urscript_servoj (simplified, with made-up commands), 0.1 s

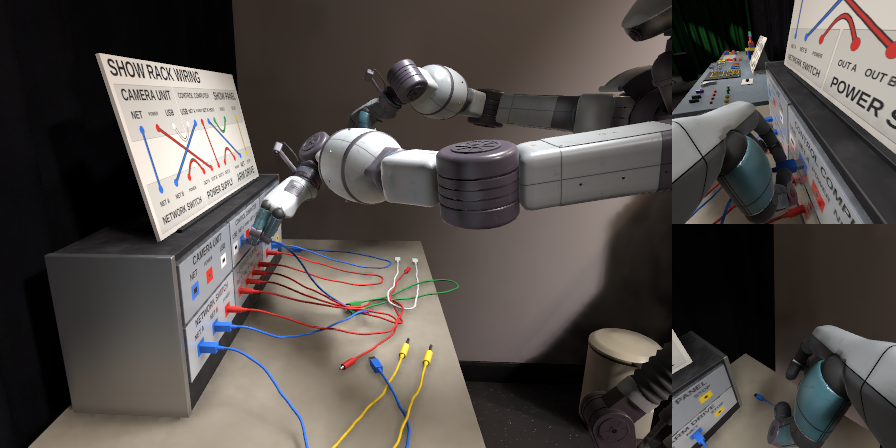R joints 121 61 -81 115 49 -97 126, 778 -349 1133, 45 17 -88, 35 -94 0, 21, tips 24 29 134, 25 87 135, 9 54 93. L joints 110 11 -84 69 33 -109 147, 948 46 979, 51 6 -86, -1 -100 -7, 2, tips 26 -41 134, 28 -71 136, 9 -56 78. Torso joints 422. Base. Camera 697 960 1275, 8 -96 -26, -100 -8 -1
right: servoj([2.1087, 1.0716, -1.4119, 2.0049, 0.8634, -1.6990, 2.2002])
right: rq_move(209)
right: set_thumb([0.024, 0.029, 0.134])
right: set_index([0.025, 0.087, 0.135])
right: set_middle([0.009, 0.054, 0.093])
left: servoj([1.9114, 0.1955, -1.4681, 1.1983, 0.5753, -1.9040, 2.5701])
left: rq_move(252)
left: set_thumb([0.026, -0.041, 0.134])
left: set_index([0.028, -0.071, 0.136])
left: set_middle([0.009, -0.056, 0.078])
set_torso([0.422])
set_base([0.000, 0.000, 0.0000])

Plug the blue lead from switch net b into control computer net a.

right: set_index([0.025, 0.088, 0.135])
left: servoj([1.9113, 0.1932, -1.4683, 1.1920, 0.5733, -1.8998, 2.5679])
left: rq_move(255)
left: set_thumb([0.029, -0.055, 0.128])
left: set_index([0.030, -0.059, 0.129])
